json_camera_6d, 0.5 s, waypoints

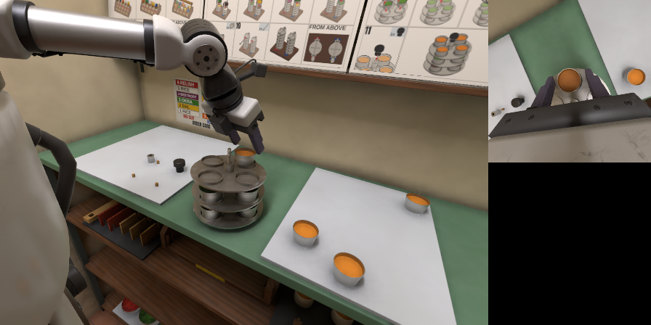R 6 -43 518, 31 57 77, 76 34 -56, 58. Camera 364, 5 -88 -48
{"arm": {"position": [0.006, -0.043, 0.518], "rotation": [0.575, -0.751, 0.325, 0.759, 0.340, -0.556], "gripper": 0.058}}

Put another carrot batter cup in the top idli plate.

{"arm": {"position": [0.069, 0.003, 0.466], "rotation": [0.385, -0.817, 0.429, 0.904, 0.239, -0.355], "gripper": 0.066}}
